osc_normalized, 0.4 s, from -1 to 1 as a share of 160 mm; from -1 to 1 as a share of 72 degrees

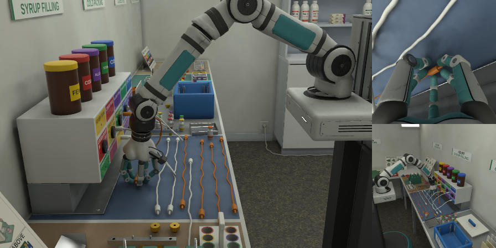R 678 114 818, 14 -11 -98, 99 -7 14, 32, tips 0 -24 146, 23 -7 147, 14 19 147, -15 19 146, -23 -8 146. Base. Camera 496 1192 1375, 2 -94 -33, -100 -2 -2

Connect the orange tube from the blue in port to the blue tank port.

[0.001, -0.009, 0.002, 0.000, 0.000, 0.000, 0.78, 0.000, 0.036, 0.000, 0.000, 0.000, 0.000, -0.015, -0.022, 0.001, 0.020, -0.026, 0.001, 0.027, 0.014, 0.001, 0.000, 0.000, 0.000]
